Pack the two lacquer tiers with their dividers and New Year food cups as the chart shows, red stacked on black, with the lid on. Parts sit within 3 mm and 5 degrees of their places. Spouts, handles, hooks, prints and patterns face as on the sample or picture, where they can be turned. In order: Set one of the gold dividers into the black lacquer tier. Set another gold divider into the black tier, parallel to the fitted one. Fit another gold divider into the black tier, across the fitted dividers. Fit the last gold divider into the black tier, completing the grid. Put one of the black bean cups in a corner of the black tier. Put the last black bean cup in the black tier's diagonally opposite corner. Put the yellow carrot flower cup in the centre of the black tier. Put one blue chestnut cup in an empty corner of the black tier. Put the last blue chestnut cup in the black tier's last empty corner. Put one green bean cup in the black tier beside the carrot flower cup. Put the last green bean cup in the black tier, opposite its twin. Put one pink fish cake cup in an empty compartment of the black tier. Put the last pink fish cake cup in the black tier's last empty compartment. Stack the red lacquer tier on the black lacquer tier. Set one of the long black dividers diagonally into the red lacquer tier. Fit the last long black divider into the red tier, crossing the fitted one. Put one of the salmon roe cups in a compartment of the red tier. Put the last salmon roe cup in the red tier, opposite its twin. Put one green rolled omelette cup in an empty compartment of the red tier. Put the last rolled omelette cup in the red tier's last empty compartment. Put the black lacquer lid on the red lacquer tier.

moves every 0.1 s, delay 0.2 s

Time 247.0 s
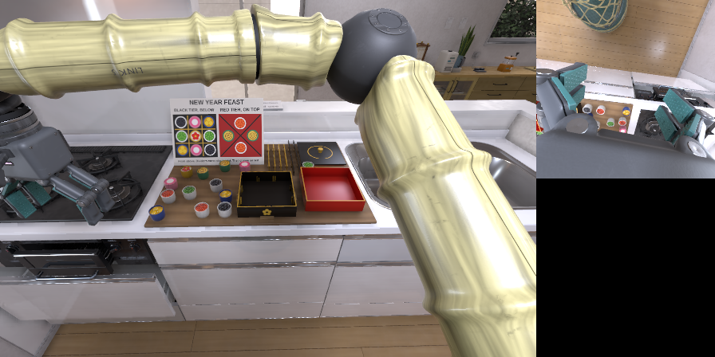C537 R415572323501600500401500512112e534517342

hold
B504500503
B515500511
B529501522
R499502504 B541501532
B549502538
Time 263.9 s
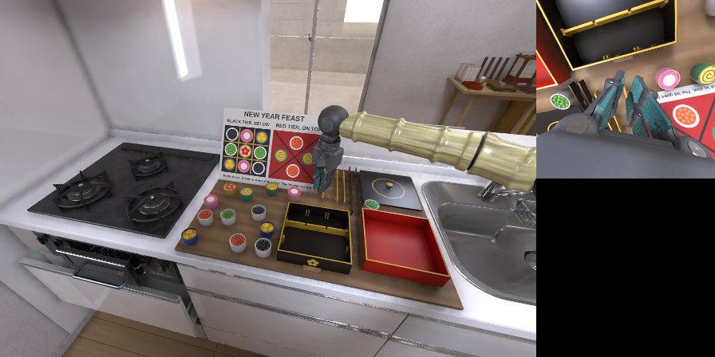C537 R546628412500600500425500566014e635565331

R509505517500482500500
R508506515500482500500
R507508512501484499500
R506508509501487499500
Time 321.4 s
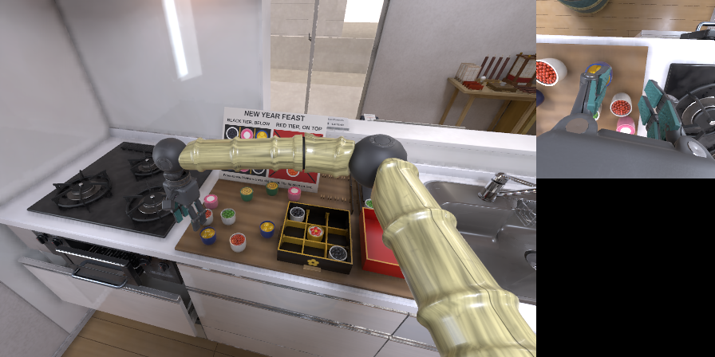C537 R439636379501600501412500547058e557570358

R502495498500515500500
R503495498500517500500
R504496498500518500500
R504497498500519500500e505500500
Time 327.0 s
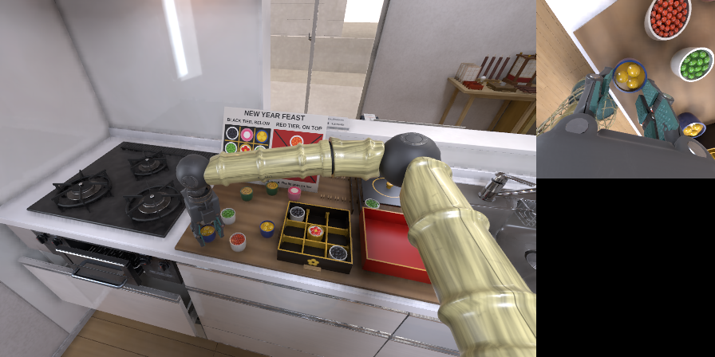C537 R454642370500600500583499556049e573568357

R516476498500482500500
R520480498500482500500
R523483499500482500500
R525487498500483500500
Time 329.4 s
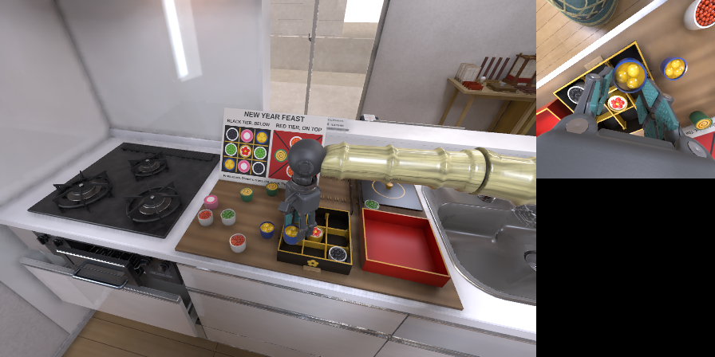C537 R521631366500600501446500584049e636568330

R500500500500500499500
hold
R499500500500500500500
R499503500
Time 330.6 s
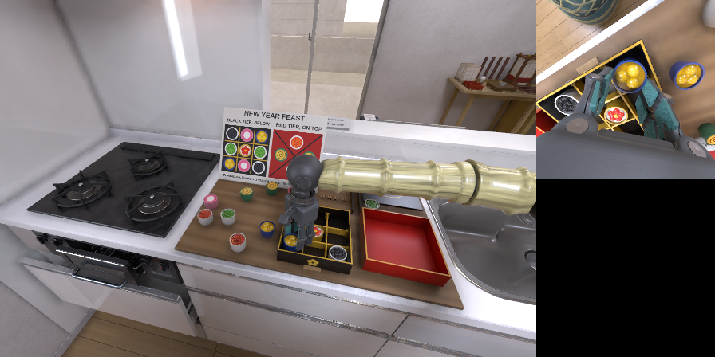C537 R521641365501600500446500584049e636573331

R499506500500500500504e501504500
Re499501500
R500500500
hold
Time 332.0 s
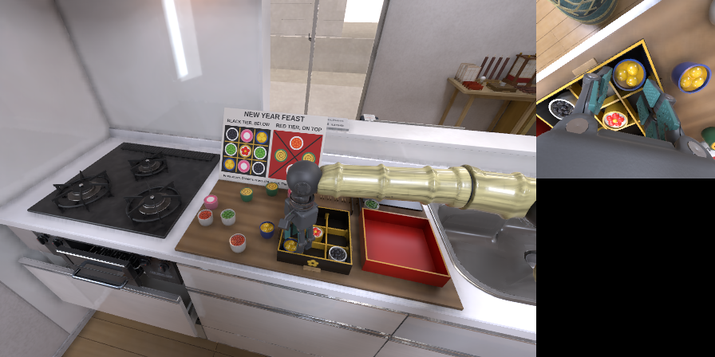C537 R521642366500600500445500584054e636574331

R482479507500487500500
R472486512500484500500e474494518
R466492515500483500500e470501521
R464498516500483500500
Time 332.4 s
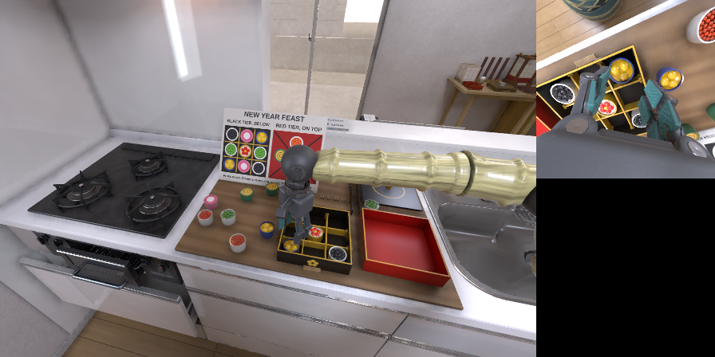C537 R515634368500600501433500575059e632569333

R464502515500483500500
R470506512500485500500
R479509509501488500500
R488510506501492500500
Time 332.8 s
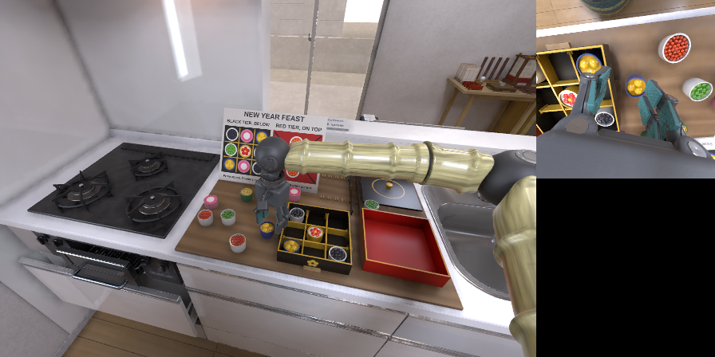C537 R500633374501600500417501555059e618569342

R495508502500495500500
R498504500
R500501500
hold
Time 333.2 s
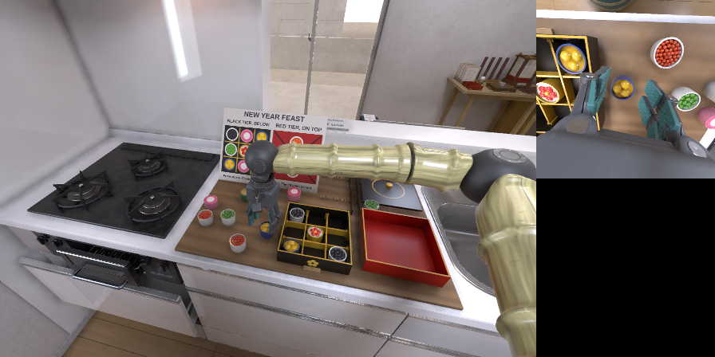C537 R495637377501600500411501545059e611571346

hold
R500505500501501500500
R500511500501502500500e501511500
R500517500e501512500
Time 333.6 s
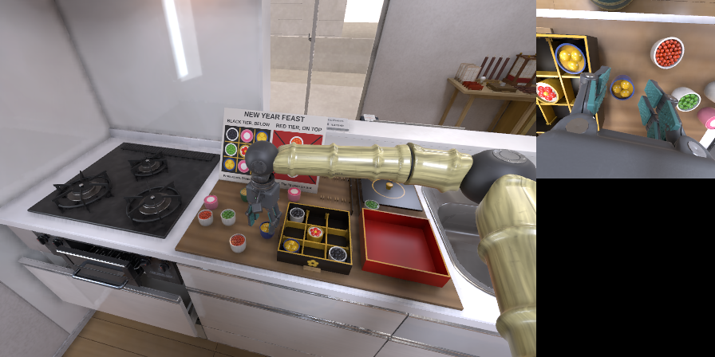C537 R495638377501600500411500546058e612571346

R500519500500501501500
R500516500
R500513499
R500507500
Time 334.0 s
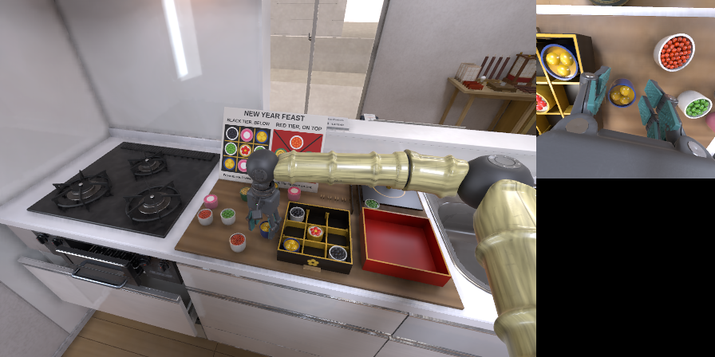C537 R495644377500600501412500547059e612575346

hold
hold
R500500499500500500490
hold
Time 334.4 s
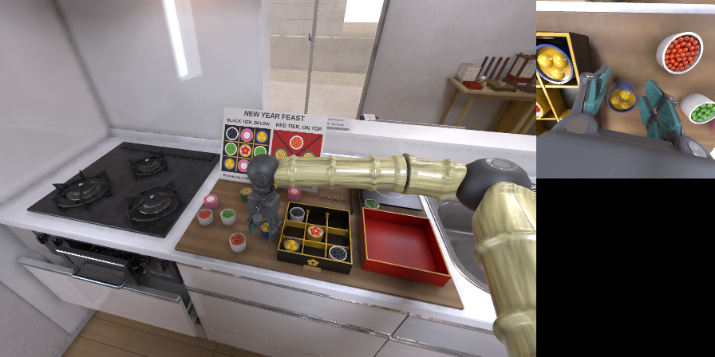C537 R496646377500600501412500547058e612576346

hold
R499500500500500500497
hold
hold
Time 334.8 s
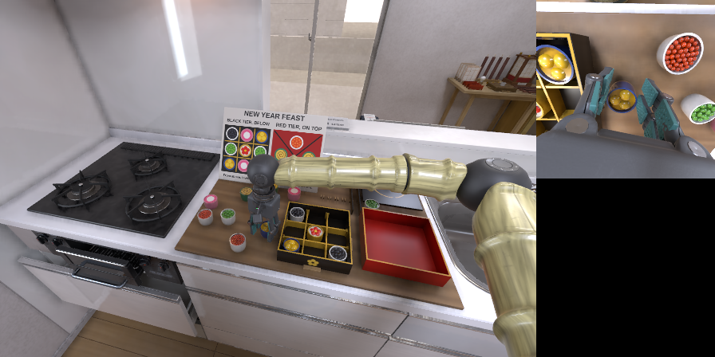C537 R496647377500600501412500547049e612576346

R500500500500500500496
R500500500500500500509
hold
hold
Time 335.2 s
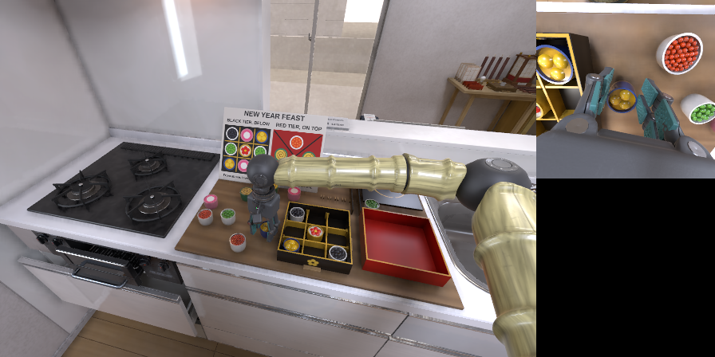C537 R496647377500600501412500547049e612576346

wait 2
R500495500
R500488500
R501479500500502500500
R504470500500504500500e506488497
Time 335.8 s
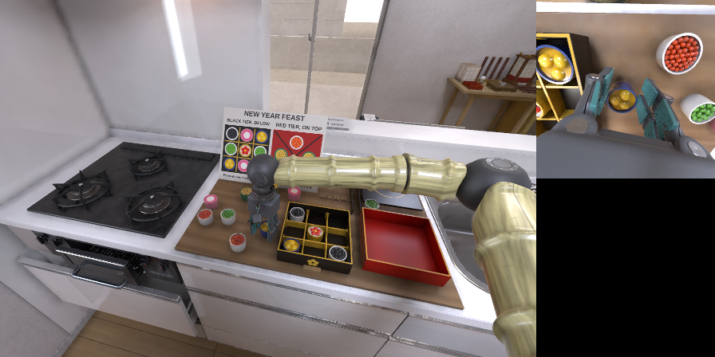C537 R496645377500600501412500547049e612575346

R514464502500507500500
R524463504500510500500
R535469505500511500500
R543478506499511500500e533489479
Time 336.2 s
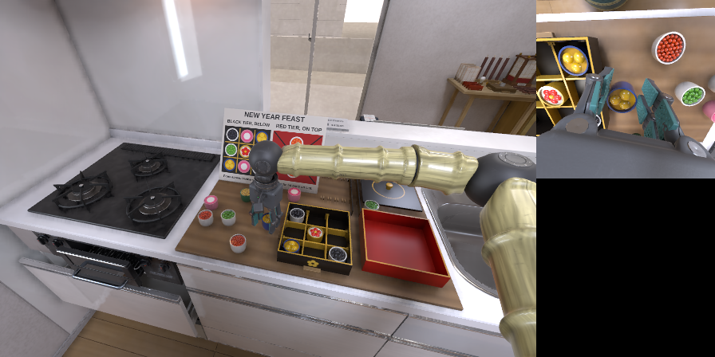C537 R499635377500600501415499553049e615571344

R548487507499511499500e535496477
R549494508500510499500e534499476
R549498508500510500500e534500474
R550501507500510500500e533502473
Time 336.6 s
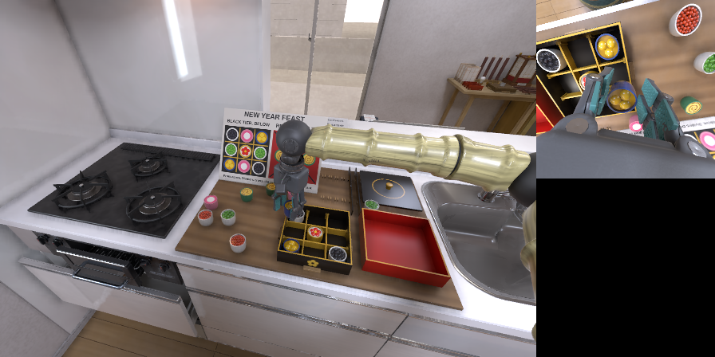C537 R519624380500600501426499568049e633566333

R550503507500509499500e530503474
R548506508500509499500e526505476
R540511507500509499500
R531515505500508499500
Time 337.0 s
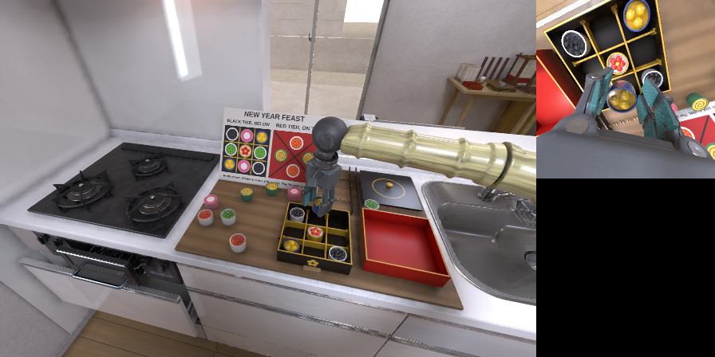C537 R541625384500600501437499578049e647567321

R517514502500506500500
R506511501
R501506500
hold
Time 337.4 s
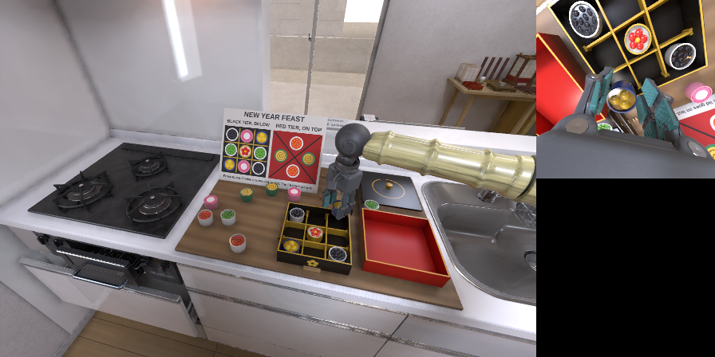C537 R552631386500600500446500584049e651570316

hold
hold
R499504500
R499509500
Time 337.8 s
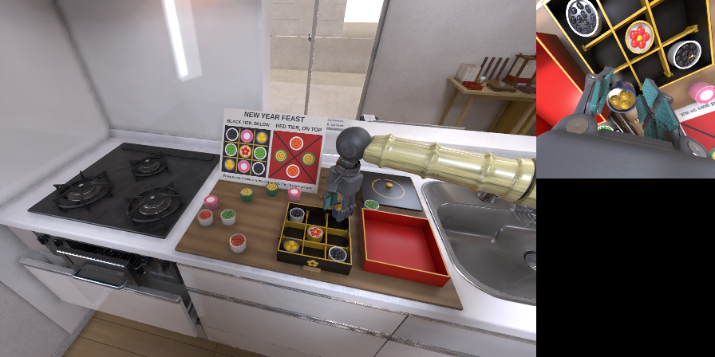C537 R553632386500600500446500584049e652570316

R499514500
R499517500
R499519500e498511502
R500518500e498511502
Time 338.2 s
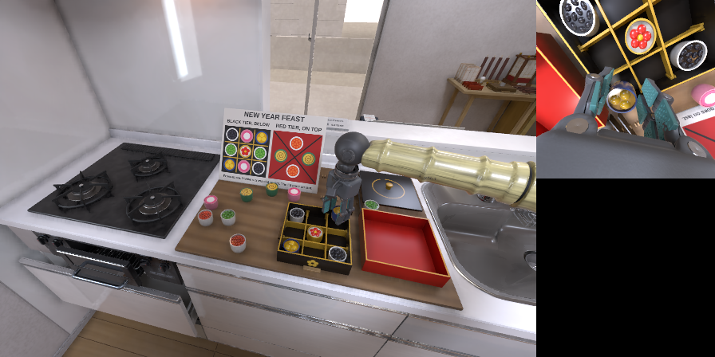C537 R552638386500600500446500584049e651572316

R500515500e500510501
R500512500e501506500
R499511499
R499506499500500500510
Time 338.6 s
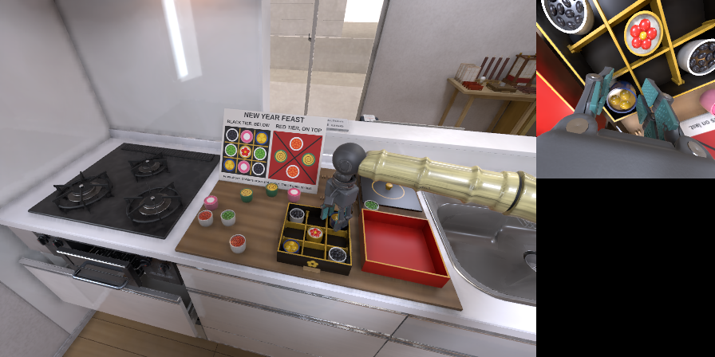C537 R553646386500600500445500584049e651577317

R500502500500500500504
hold
hold
hold
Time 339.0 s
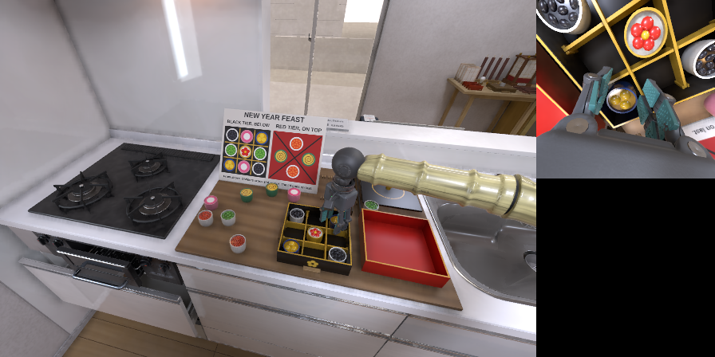C537 R553647386500600500446500584053e651578317

hold
hold
R499494500
R500487500
R501479501500503500500
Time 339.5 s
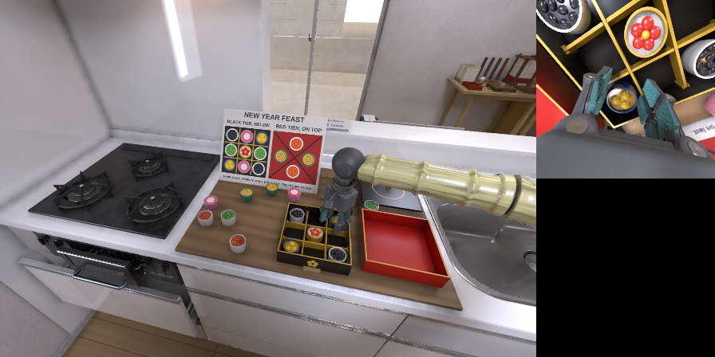C537 R553647386500600500446500584053e651578317

R505474503500507500505
R514475508500512500500
R524479513500516500500
R531485517500518500500e508496490
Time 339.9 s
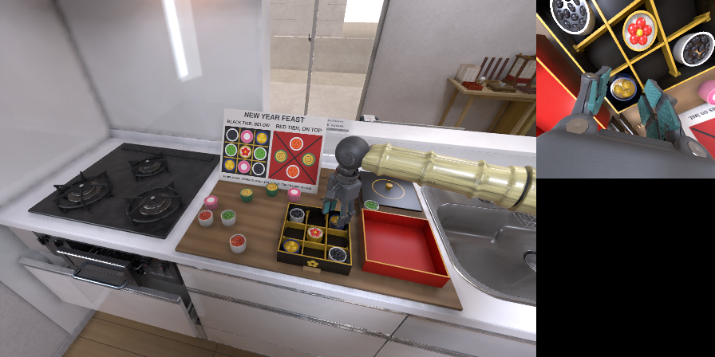C537 R554637387500600501452500588058e652573316

R537491521500519500500e509500489
R540496523500520500500e508500490
R541498523500520499500e508500490
R541502522500519499500
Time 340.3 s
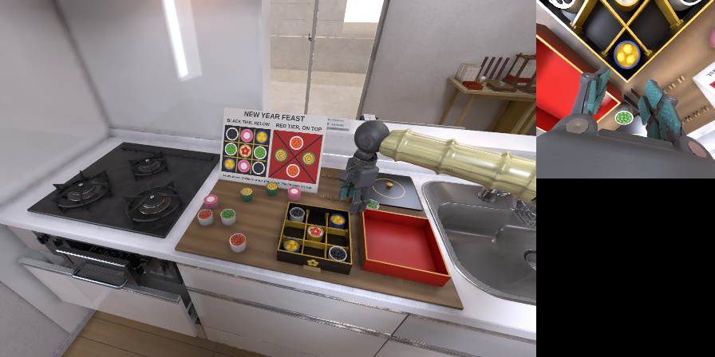C537 R571631396500600500482500598058e656570310

R539505522500518500500
R532508519500517500500
R525511514500515499500
R515512508501510499500
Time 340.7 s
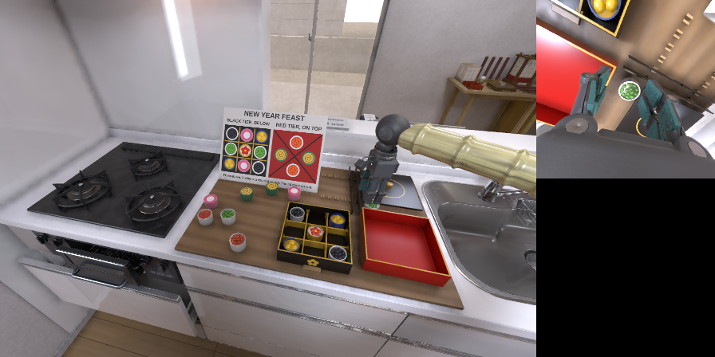C537 R586632405499600500507500600058e658570308

R506510503501506499500
R501505501
hold
R499500500500500500500
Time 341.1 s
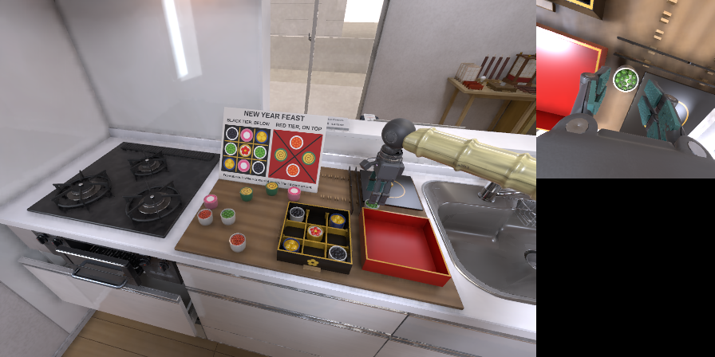C537 R592636408500600500521500598058e659572307

hold
R500501499
R500505499
R499510499
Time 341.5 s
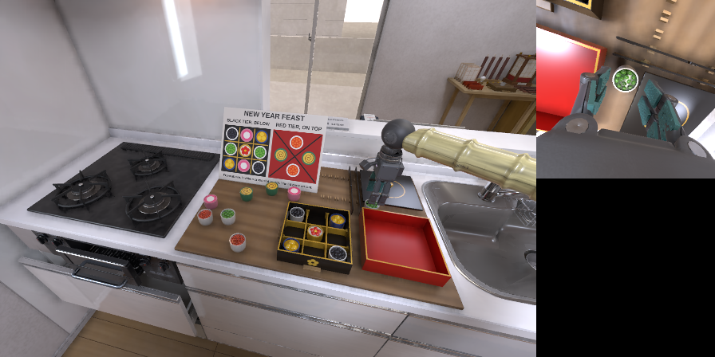C537 R592636408500600500521500598058e658572308

R499515500
R499518500e500511501
R500517500
R500513500
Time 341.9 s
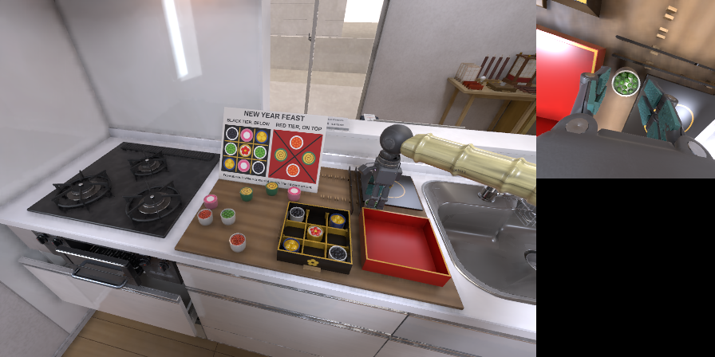C537 R592642408500600500521500598058e659573308

R499507499
hold
hold
R500499500500500500489
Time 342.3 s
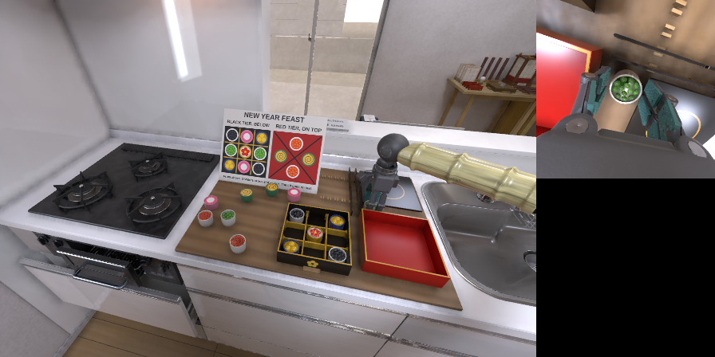C537 R592648408500600500521500598058e658578308

hold
hold
hold
hold
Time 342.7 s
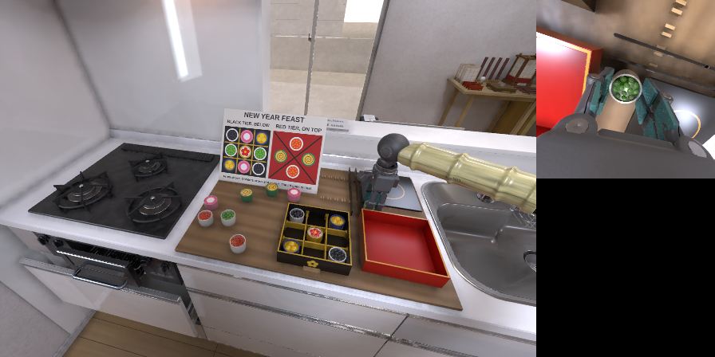C537 R592648408500600500521500598048e658578308

hold
R499495499
R499488499
R499478499
R497470498
R492461493
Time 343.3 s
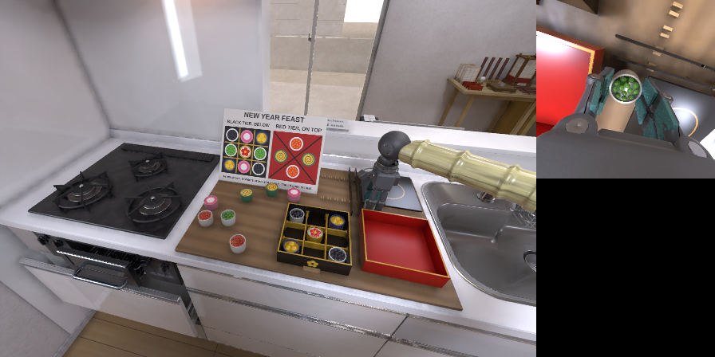C537 R592645408500600500521500598048e659577308

R486458487e502484496
R477462480e501486497
R470471473e501489497
R464481469e500492499
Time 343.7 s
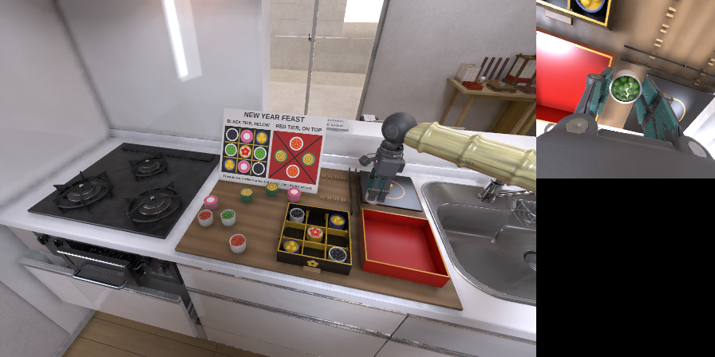C537 R587626402500600500521499598048e659568306

R462489467e499495501
R461496466e498498503
R461502465
R461508465
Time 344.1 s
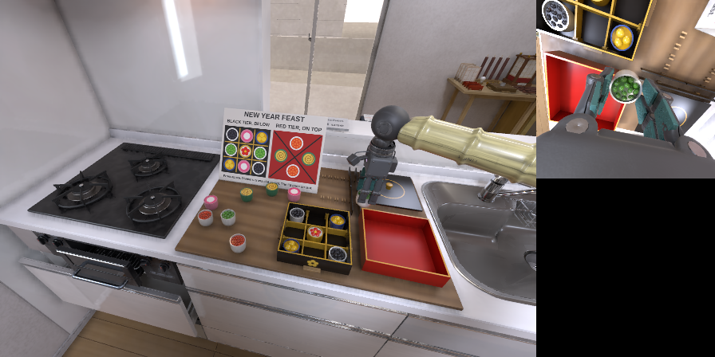C537 R573620390501600501521499598048e660566306

R464512468
R471518475
R479522482
R489520490
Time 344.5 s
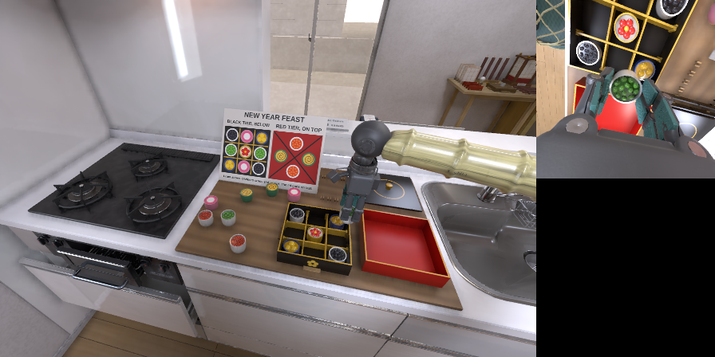C537 R556626375501600501521499598048e657567309

R496514496e500510501
R499507499
hold
hold
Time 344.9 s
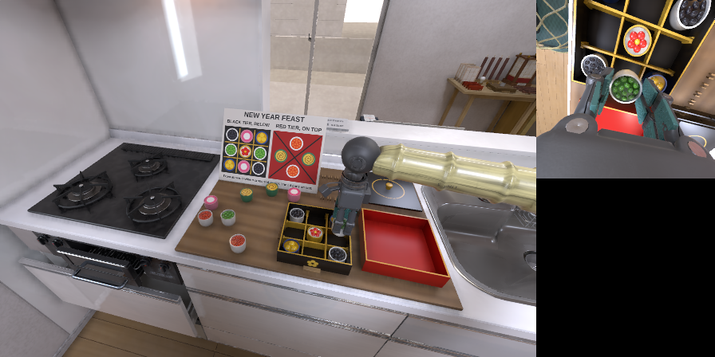C537 R553632372500600500521500598048e657569310

hold
hold
R500504500
R500509500
R500514500
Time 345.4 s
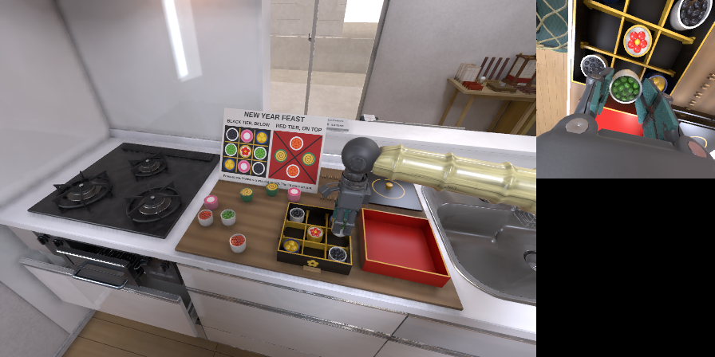C537 R553633372500600500521500598048e657570310

R500517500
R499519500
R499518500
R500515500
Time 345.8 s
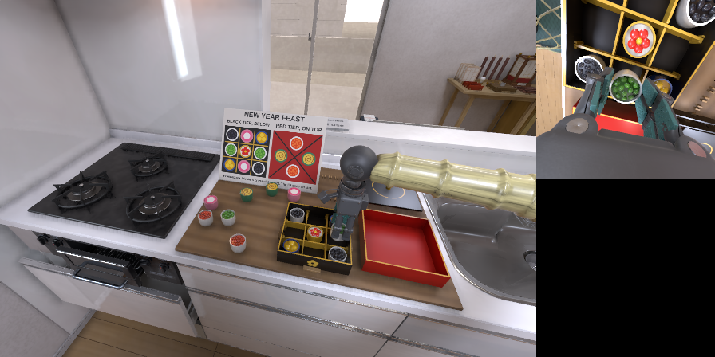C537 R554640372500600500521500598048e657573310

R500512499
R500509499
R500507500500500500505e500507500
hold
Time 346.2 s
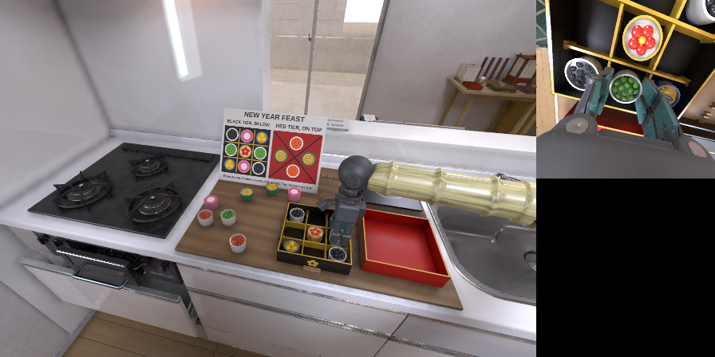C537 R554646372500600500521500598048e656575310

hold
hold
hold
hold
